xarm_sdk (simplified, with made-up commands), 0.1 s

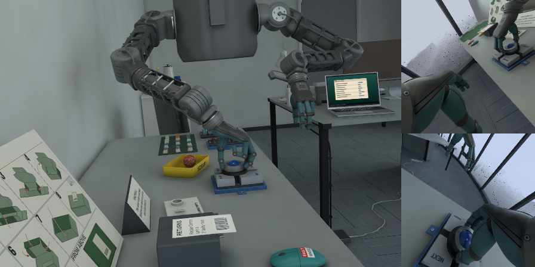R 571 -22 61, 0 0 -100, 5 100 0, 52, tips 15 5 125, 24 71 125, 6 71 125, -10 41 61. L 400 225 132, 1 0 -100, -100 -1 -1, 88, tips 15 5 124, 24 -98 125, 6 -99 125, -10 -40 66. Base. Camera 1637 -165 391, -98 4 -21, 6 100 -8
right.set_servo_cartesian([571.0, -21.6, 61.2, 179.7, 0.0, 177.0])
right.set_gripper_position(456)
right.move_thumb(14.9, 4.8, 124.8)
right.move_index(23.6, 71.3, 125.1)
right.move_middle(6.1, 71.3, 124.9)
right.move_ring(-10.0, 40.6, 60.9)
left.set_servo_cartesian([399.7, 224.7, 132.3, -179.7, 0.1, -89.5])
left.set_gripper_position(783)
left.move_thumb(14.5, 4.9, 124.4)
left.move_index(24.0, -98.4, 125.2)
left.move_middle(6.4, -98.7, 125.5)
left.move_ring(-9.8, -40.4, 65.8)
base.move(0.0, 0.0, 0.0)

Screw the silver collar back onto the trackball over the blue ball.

right.set_servo_cartesian([571.8, -22.2, 59.3, 179.7, 0.0, 167.5])
right.set_gripper_position(325)
right.move_thumb(15.9, 32.7, 122.0)
right.move_index(21.9, 56.6, 121.8)
right.move_middle(5.8, 56.6, 119.9)
right.move_ring(-10.0, 40.6, 58.8)
left.set_servo_cartesian([399.8, 224.5, 132.3, -179.7, 0.1, -89.5])
left.set_gripper_position(782)
left.move_thumb(14.6, 4.8, 124.4)
left.move_index(23.9, -99.1, 125.2)
left.move_middle(6.3, -99.7, 125.4)
left.move_ring(-9.8, -40.4, 65.9)
base.move(0.0, 0.1, 0.0)
